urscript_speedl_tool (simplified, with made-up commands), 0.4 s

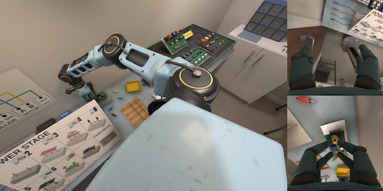R -327 589 387, 13 99 5, -37 0 93, 9, tips 18 -13 131, 19 12 131, -19 12 131, -19 -12 131. L -515 227 -246, 0 100 0, 50 0 86, 112, tips 19 66 131, 19 -66 131, -19 -66 131, -19 66 131. Base. Head -60 56. Camera 1496, 0 83 56, 100 0 0

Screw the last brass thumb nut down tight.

right: speedl(in_tool([0.014, 0.032, -0.003, -0.28, -0.01, -2.07]), a=5)
right: rq_move(234)
right: set_thumb([0.000, 0.000, 0.000])
right: set_index([0.000, 0.000, 0.000])
right: set_middle([0.000, 0.000, 0.000])
right: set_ring([0.000, 0.000, 0.000])
left: speedl(in_tool([0.000, 0.000, 0.000, 0.00, 0.00, 0.00]), a=5)
left: rq_move(0)
left: set_thumb([0.000, 0.000, 0.000])
left: set_index([0.000, 0.000, 0.000])
left: set_middle([0.000, 0.000, 0.000])
left: set_ring([0.000, 0.000, 0.000])
set_base([0.000, 0.000, 0.000])
set_head([0.00, 0.00])
